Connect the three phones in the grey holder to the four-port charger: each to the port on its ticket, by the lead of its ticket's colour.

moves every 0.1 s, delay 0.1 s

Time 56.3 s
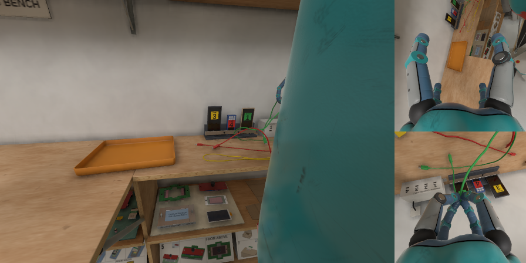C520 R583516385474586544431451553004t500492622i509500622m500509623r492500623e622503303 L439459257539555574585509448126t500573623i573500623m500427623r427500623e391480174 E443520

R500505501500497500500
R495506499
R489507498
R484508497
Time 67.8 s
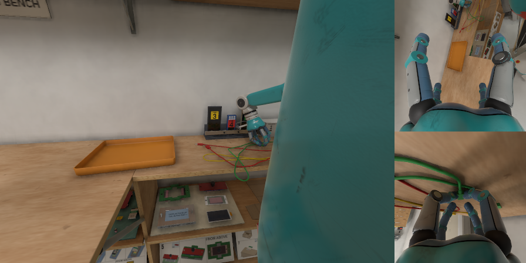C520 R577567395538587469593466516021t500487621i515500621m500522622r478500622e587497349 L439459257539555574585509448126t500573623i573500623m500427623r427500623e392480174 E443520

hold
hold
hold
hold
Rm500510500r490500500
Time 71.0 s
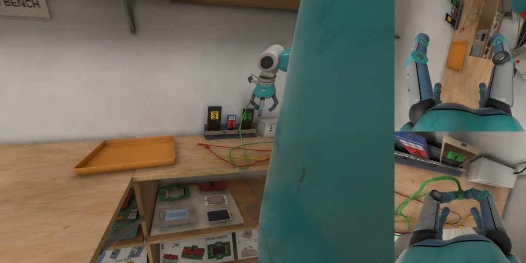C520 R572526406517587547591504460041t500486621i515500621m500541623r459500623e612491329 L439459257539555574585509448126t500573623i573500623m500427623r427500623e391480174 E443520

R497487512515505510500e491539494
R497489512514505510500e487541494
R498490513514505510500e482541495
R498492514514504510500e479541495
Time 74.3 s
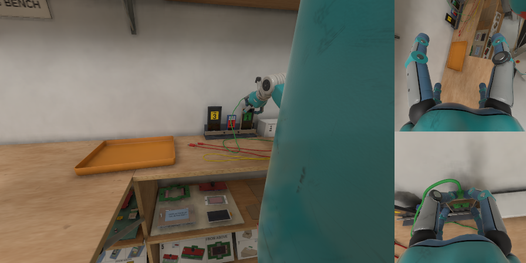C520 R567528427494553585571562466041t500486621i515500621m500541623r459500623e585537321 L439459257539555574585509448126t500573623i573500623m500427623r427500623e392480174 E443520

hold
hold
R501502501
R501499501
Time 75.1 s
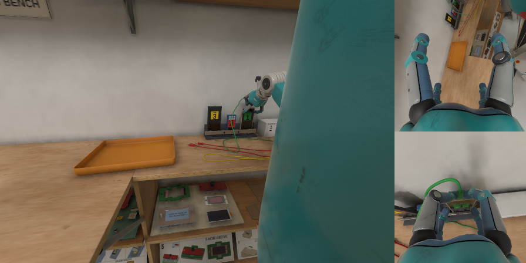C520 R567528427494554584570562465041t500486621i515500621m500541623r459500623e585536322 L439459257539555574585509448126t500573623i573500623m500427623r427500623e391480174 E443520

Rt500496499i501500499
Rt500495498i504500499
hold
Rt500495498i504500499
Rt500492501i504500499
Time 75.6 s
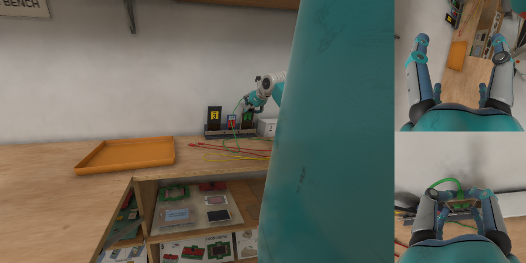C520 R567527427494554584570562465045t500482620i518500621m500541623r459500623e585536322 L439459257539555574585509448126t500573623i573500623m500427623r427500623e391480174 E443520

Rt500495502i505500500
R501499500t500496503i505500502
Ri503500502
Rt500498502
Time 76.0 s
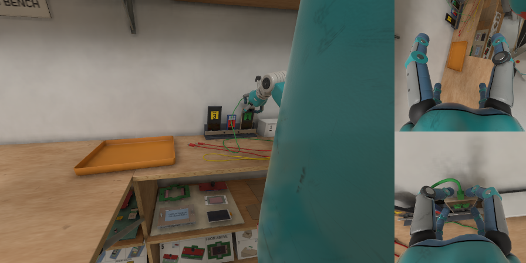C520 R567527427494554584570562465052t500476621i523500621m500541623r459500623e585536322 L439459257539555574585509448126t500573623i573500623m500427623r427500623e391480174 E443520

Ri501500501
hold
Ri500500501
R501498497i501500501m500496500r504500500
R503496488m500488500r512500500e508501491
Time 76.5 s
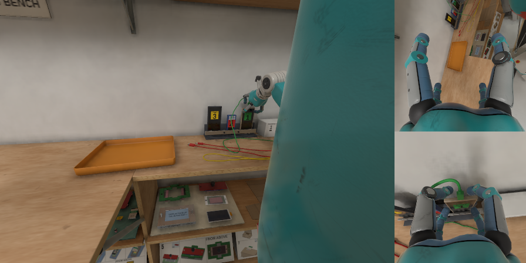C520 R567527427494554584570562465054t500474623i525500623m500541623r459500623e585536322 L439459257539555574585509448126t500573623i573500623m500427623r427500623e391480174 E443520

R506493478500500499500
R508493476498499494500m500488500r512500500
R508495480495498489500t500505499i493500498m500496499r505500499
R508497484493497486500t500501500i500500499m500498500r503500500
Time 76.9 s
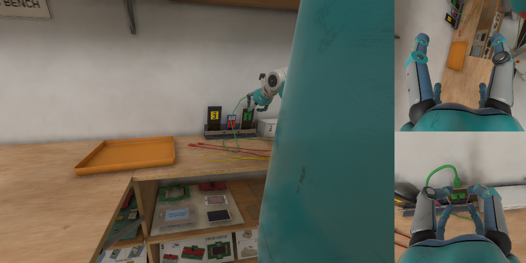C520 R570525418497556583574557464041t500474623i526500623m500529623r471500623e589536317 L439459257539555574585509448126t500573623i573500623m500427623r427500623e391480174 E443520

R509498486493497484500t500503499i496500499m500496499r504500499
R510499487492496484500t500498501i503500501m500498501r502500501e519484501
R510500488491496484500r501500500e519482502
R510502489491496484500
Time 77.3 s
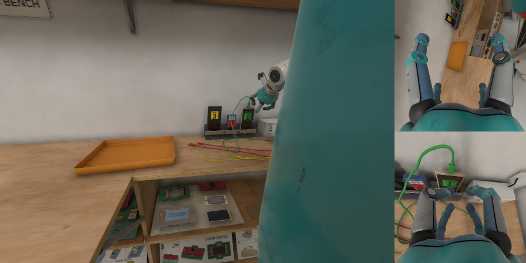C520 R574525412507565576587533464037t500476623i523500623m500526623r474500623e597531317 L439459257539555574585509448126t500573623i573500623m500427623r427500623e391480174 E443520

R511502490491495485500t500499500
R512503491490495486500
R512504492489495486500
R512505493489495486500
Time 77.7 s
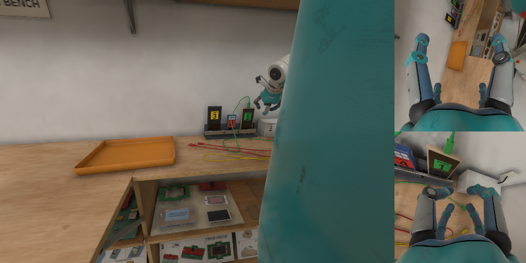C520 R579527407518572567594506467038t500474623i525500623m500526624r474500623e603524318 L439459257539555574585509448126t500573623i573500623m500427623r427500623e391480174 E443520

R513505493489494486500e512481503
R513506494489494486500e512480503
R513506495488494487500
R513508496487494488500
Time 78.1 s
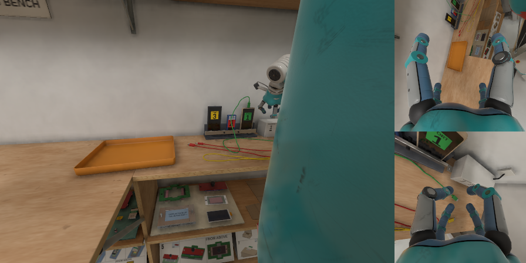C520 R585531404529578556595481477038t500474623i525500623m500526624r474500623e608516319 L439459257539555574585509448126t500573623i573500623m500427623r427500623e391480174 E443520

R513508496487494488500
R513508496487494489500
R514509497487494489500
R513510499487493490500
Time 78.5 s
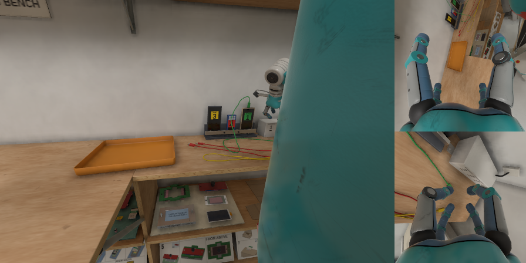C520 R591535402539581543592460492038t500474623i525500623m500526624r474500623e611510321 L439459257539555574585509448126t500573623i573500623m500427623r427500623e391480174 E443520

R512510499486493490500
R512510499486493491500
R512510500485493491500
R511511501485493492500e497486512
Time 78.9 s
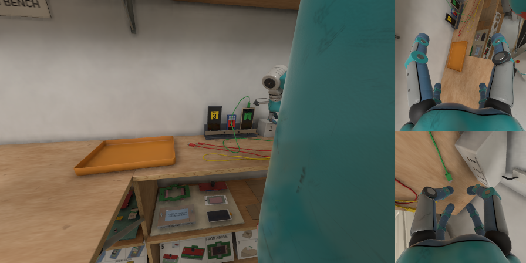C520 R597540402547583530584447512038t500474623i525500623m500526624r474500623e611505324 L439459257539555574585509448126t500573623i573500623m500427623r427500623e391480174 E443520

R510511501485493492500
R510511501485493493500
R509511502484494494500
R508512503484494494500
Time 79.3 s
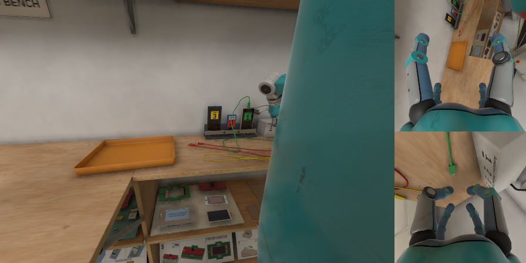C520 R602545402555582516575443533038t500474623i525500623m500526624r474500623e609499330 L439459257539555574585509448126t500573623i573500623m500427623r427500623e391480174 E443520

R508512503484493494500
R507512503484493495500
R506511503484494496500
R504509503486495497500
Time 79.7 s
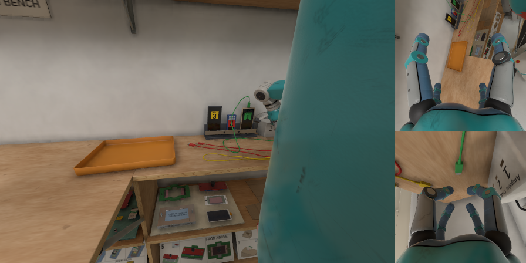C520 R605551403561579501566448554038t500474623i525500623m500526624r474500623e603498336 L439459257539555574585509448126t500573623i573500623m500427623r427500623e391480174 E443520

R503509504489496498500
R503512505493497499500
R502515505
R501510503
